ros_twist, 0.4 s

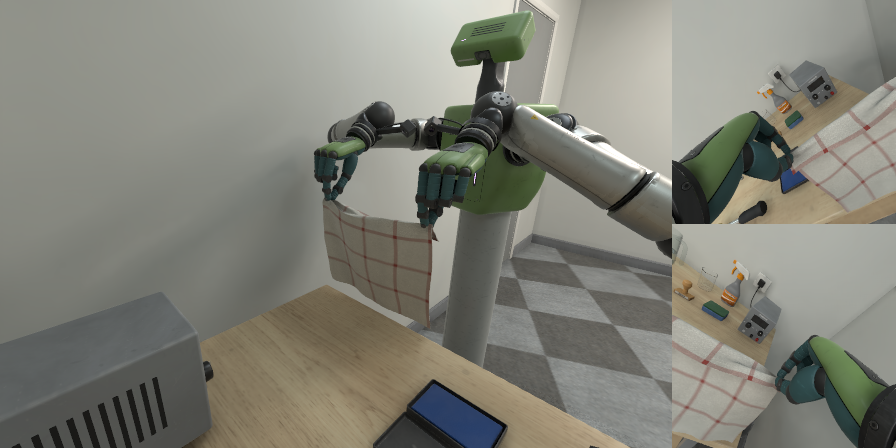R 571 159 1141, 29 13 -95, 87 38 32, 0, tips 15 41 123, 17 53 124, 6 45 63, -10 43 56, -22 41 51. L 473 362 1140, 24 11 -96, -88 -39 -26, 0, tips 16 -40 123, 16 -54 124, 6 -45 63, -10 -43 56, -22 -42 51. Camera 770 772 1295, -31 -90 -32, -95 33 0

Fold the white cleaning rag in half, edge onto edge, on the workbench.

right_twist: {linear: {x: 0.133, y: 0.061, z: -0.132}, angular: {x: -0.06, y: 0.14, z: 0.00}}
right_gripper: {position: 0.000}
right_thumb: {thumb_x: 0.000, thumb_y: 0.000, thumb_z: 0.000}
right_index: {index_x: 0.000, index_y: 0.000, index_z: 0.000}
right_middle: {middle_x: 0.000, middle_y: 0.000, middle_z: 0.000}
right_ring: {ring_x: 0.000, ring_y: 0.000, ring_z: 0.000}
right_little: {little_x: 0.000, little_y: 0.000, little_z: 0.000}
left_twist: {linear: {x: 0.133, y: 0.060, z: -0.129}, angular: {x: -0.04, y: 0.10, z: 0.00}}
left_gripper: {position: 0.000}
left_thumb: {thumb_x: 0.000, thumb_y: 0.000, thumb_z: 0.000}
left_index: {index_x: 0.000, index_y: 0.000, index_z: 0.000}
left_middle: {middle_x: 0.000, middle_y: 0.000, middle_z: 0.000}
left_ring: {ring_x: 0.000, ring_y: 0.000, ring_z: 0.000}
left_little: {little_x: 0.000, little_y: 0.000, little_z: 0.000}
